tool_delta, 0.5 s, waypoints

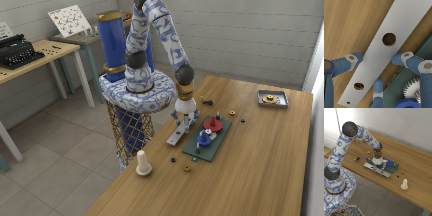R 53 637 776, 0 100 1, 85 1 -52, 51, tips 0 -35 147, 27 17 146, -28 17 146. Base. Camera 1504, -5 57 82, 100 8 0

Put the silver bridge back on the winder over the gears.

R500582432500500500485t500507498i497496499m502496499 B500500500
